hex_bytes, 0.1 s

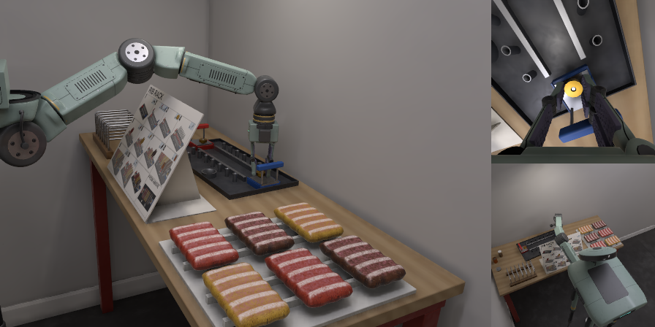R 68 464 1258, 0 100 0, 100 0 8, 27. Base. Camera 505, 2 34 94, 100 -5 0

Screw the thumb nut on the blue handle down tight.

8008008007FF802A47DA2800800800
